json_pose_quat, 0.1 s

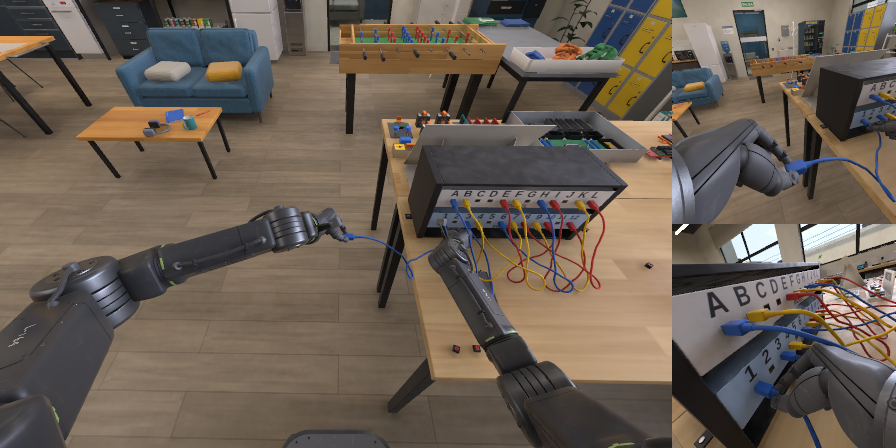R 645 -335 86, 81 12 -58, 15 -99 0, 0, tips 11 29 105, 14 44 106, 6 37 55, -9 35 49, -19 35 44. L 537 -21 198, 2 -59 -81, -100 -3 0, 3, tips 13 -27 104, 13 -48 106, 6 -38 53, -8 -36 47, -18 -35 43. Base. Head 0 48. Camera 129 -1 691, 67 0 -74, 0 -100 0
{"right": {"position": [0.645, -0.335, 0.086], "rotation": [0.035, -0.885, -0.065, -0.459], "gripper": 0.000, "thumb": [0.011, 0.029, 0.105], "index": [0.014, 0.044, 0.106], "middle": [0.006, 0.037, 0.055], "ring": [-0.009, 0.035, 0.049], "little": [-0.019, 0.035, 0.044]}, "left": {"position": [0.537, -0.021, 0.198], "rotation": [0.213, 0.684, -0.661, 0.222], "gripper": 0.003, "thumb": [0.013, -0.027, 0.104], "index": [0.013, -0.048, 0.106], "middle": [0.006, -0.038, 0.053], "ring": [-0.008, -0.036, 0.047], "little": [-0.018, -0.035, 0.043]}, "base": [0.000, 0.000, 0.000], "head": [-0.001, 0.839]}

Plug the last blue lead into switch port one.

{"right": {"position": [0.650, -0.334, 0.084], "rotation": [0.036, -0.886, -0.066, -0.458], "gripper": 0.011, "thumb": [0.013, 0.022, 0.104], "index": [0.012, 0.057, 0.105], "middle": [0.006, 0.037, 0.061], "ring": [-0.009, 0.034, 0.055], "little": [-0.018, 0.033, 0.049]}, "left": {"position": [0.539, -0.021, 0.197], "rotation": [0.214, 0.684, -0.661, 0.222], "gripper": 0.000, "thumb": [0.016, -0.045, 0.098], "index": [0.016, -0.031, 0.099], "middle": [0.006, -0.038, 0.052]}}
